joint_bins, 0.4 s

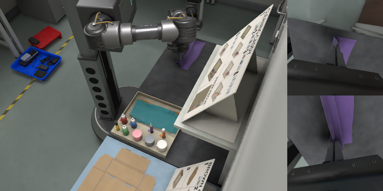R joints 91 -9 -114 105 -70 -10 -51, 400 18 48, 11 -3 -99, 95 -28 11, 2. L joints 93 31 -117 117 -63 -16 67, 458 210 49, 11 -3 -99, 95 -28 12, 2. Torso joints 746. Base. Camera 526 -1145 1253, -18 58 -80, 98 20 -8

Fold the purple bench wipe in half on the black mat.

118 114 119 130 124 112 146 3 116 134 122 140 136 101 129 3 129 128 128 128
